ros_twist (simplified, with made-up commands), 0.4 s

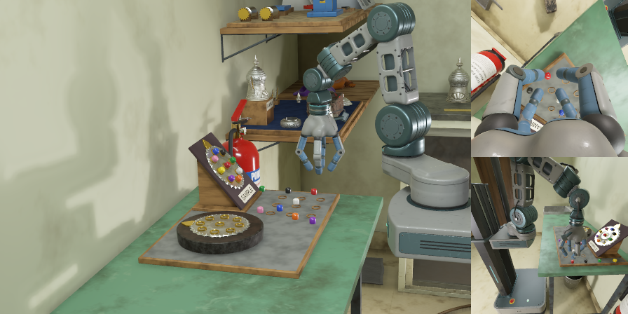R 411 -251 102, 0 0 -100, -8 100 0, 38, tips 0 -26 158, 31 0 158, 0 31 158, -31 0 158. Base. Camera 12 1668 688, 32 -91 -27, -95 -32 -5

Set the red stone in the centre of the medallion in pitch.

twist: {linear: {x: 0.035, y: 0.024, z: -0.071}, angular: {x: 0.00, y: -0.01, z: 0.02}}
gripper: {position: 0.021}
thumb: {thumb_x: 0.000, thumb_y: 0.021, thumb_z: -0.008}
index: {index_x: -0.025, index_y: 0.000, index_z: -0.013}
middle: {middle_x: 0.000, middle_y: -0.025, middle_z: -0.013}
ring: {ring_x: 0.025, ring_y: 0.000, ring_z: -0.013}
cmd_vel: {linear: {x: 0.000, y: 0.000}, angular: {z: 0.000}}
